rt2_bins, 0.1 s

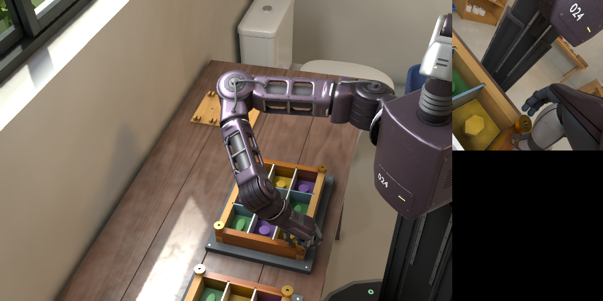R 302 -78 78, 0 1 -100, -84 55 0, 36, tips 12 15 104, 20 63 106, 5 64 105, -8 34 55, -18 32 50. Base. Camera 737 564 1076, -28 -69 -67, -89 44 -7

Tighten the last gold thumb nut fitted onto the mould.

0 128 129 128 127 128 128 147 128 130 128 128 125 128 128 126 128 128 128 128 128 128 128 128 128 128
